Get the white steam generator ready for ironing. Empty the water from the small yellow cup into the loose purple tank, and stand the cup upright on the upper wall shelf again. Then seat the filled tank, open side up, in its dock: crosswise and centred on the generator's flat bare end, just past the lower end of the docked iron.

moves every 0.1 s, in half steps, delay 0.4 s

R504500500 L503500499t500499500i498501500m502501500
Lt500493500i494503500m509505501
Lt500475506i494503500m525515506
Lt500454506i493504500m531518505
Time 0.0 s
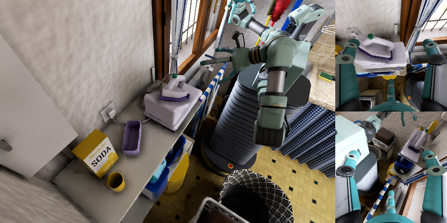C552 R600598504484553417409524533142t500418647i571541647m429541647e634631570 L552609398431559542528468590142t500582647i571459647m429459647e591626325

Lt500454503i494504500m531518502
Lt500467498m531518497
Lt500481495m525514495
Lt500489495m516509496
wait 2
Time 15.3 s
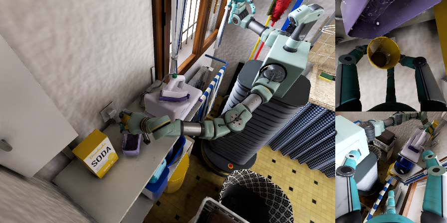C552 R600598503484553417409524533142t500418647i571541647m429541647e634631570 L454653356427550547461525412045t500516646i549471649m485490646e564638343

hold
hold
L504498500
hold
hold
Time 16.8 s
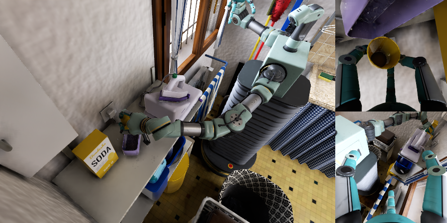C552 R600598503484553417409524533142t500418647i571541647m429541647e634631570 L454653355427550547461526412045t500516646i549471649m485490646e565638343

hold
hold
hold
hold
hold
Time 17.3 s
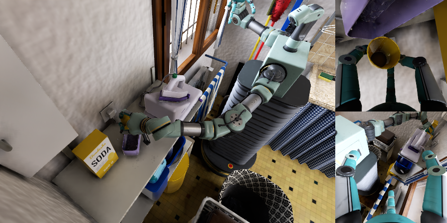C552 R600598503484553417409524533142t500418647i571541647m429541647e634631570 L454653355427550547461526412045t500516646i549471649m485490646e565638343

hold
hold
hold
hold
L505500502495502502500
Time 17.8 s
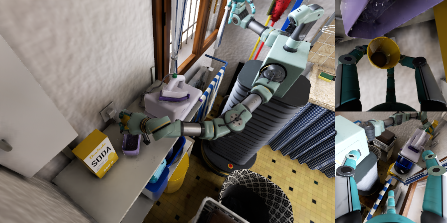C552 R600598503484553417409524533142t500418647i571541647m429541647e634631570 L454653355427550547461526412045t500516646i549471649m485490646e565638343

L506500505489506506500
L508500510479510512500
L510500518470516517500
L513500524457524522500
L516498527446530528500
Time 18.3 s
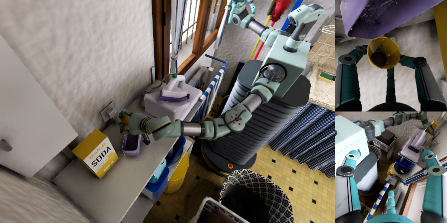C552 R600598503484553417409524533142t500418647i571541647m429541647e634631570 L454654356427550547460524412045t500516646i549471649m485490646e565638342

L519492526435534532500
L520488514427536531500
L515490467420532521500
L511496417414524511500
L505500383412518504500
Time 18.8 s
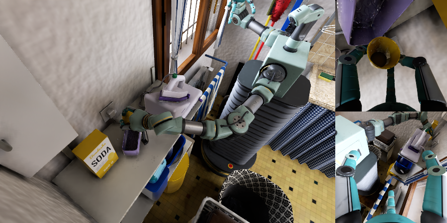C552 R600598503484553417409524533142t500418647i571541647m429541647e634631570 L456654360427552543445491417045t500516646i549471649m485490646e569638339

L506502371411514502500
L505504368410512499500
L506506371410512501500
L502512374414512501500
L499520381420512501500
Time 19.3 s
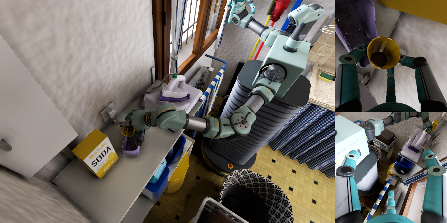C552 R600598503484553417409524533142t500418647i571541647m429541647e634631570 L458653346427565522434442452045t500516646i549471649m485490646e567636340

L491536393432510500500
L483552411443508500500
Re501500498 L479562429456506500500e481508518
L476564445469504501500
L482556461479502502500
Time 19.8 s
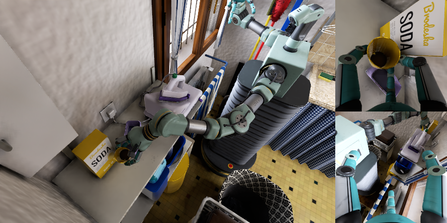C552 R600598503484553417409524533142t500418647i571541647m429541647e634631570 L458656317427567486432427502045t500516646i549471649m485490646e567636341

L487548475486500502500
L495536487
L500526496
L502514501
L504506502
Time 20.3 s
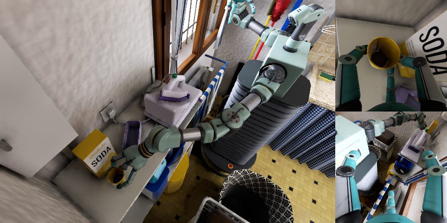C552 R600598503484553417409524533142t500418647i571541647m429541647e634631570 L453669303426561471433431525045t500516646i549471649m485490646e562639346

hold
hold
Lt500507498i509495499m495497499
Lt500506498i512493498
Lt500506498i512493498m495497499
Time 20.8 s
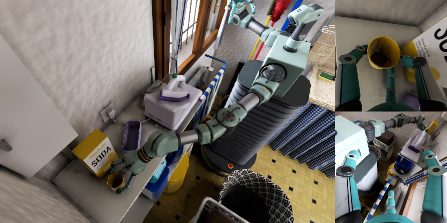C552 R600598503484553417409524533142t500418647i571541647m429541647e633631570 L452673302426560470433431527045t500516646i549471649m485490646e561640346

Lt500510501i509495499m494497501
Lt500507502i504498500m496499502
Li501500500
Li499501500
Lt500500501
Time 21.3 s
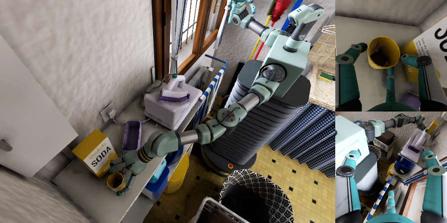C552 R600598503484553417409524533142t500418647i571541647m429541647e633631570 L452673302426560470433431527063t500524644i561464647m480487645e561640346

hold
hold
hold
L507494503
L510486507
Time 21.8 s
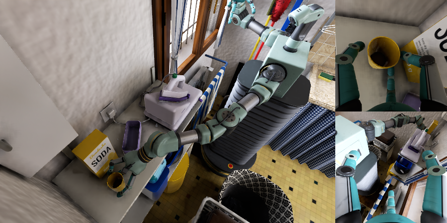C552 R600598503484553417409524533142t500418647i571541647m429541647e633631570 L452673302426560470433431527069t500529646i562464647m477486646e561640346

L519470511
L528456520503500499500
L541444536510500493500
L546440558517500488500
L547444585528500477500
